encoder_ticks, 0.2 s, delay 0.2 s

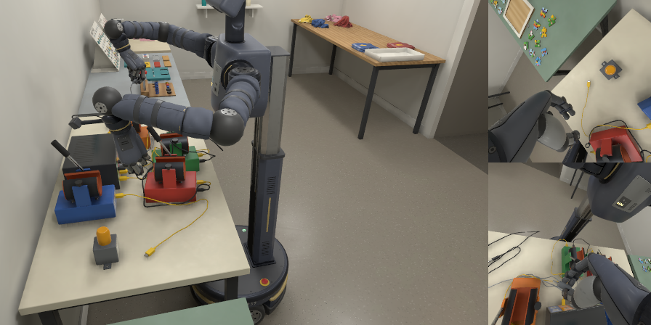R joints 97 55 -83 104 -62 108 88, 425 -267 1171, 18 -23 -96, -84 48 -27, 6, tips 13 35 124, 23 55 126, 7 57 125, -11 42 56, -22 42 51. L joints 89 70 -80 96 -80 112 -64, 441 372 1133, -24 -63 -74, 14 -78 61, 29, tips 15 -25 124, 23 -68 126, 6 -69 125, -10 -40 66, -22 -39 59. Torso joints 798. Base. Camera 395 1354 1711, -24 -82 -52, -96 26 4
3147,2669,1103,3235,1343,3282,3055,6,13,35,124,23,55,126,7,57,125,-11,42,56,-22,42,51,3059,2844,1135,3137,1133,3320,1318,29,15,-25,124,23,-68,126,6,-69,125,-10,-40,66,-22,-39,59,798,0,0,2048

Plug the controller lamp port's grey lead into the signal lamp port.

3218,2670,1054,3238,1366,3266,3080,0,17,56,117,22,45,121,5,48,121,-11,43,56,-21,41,52,3058,2843,1134,3136,1132,3319,1318,29,14,-24,124,23,-69,126,6,-69,125,-10,-40,66,-21,-39,58,798,0,0,2048
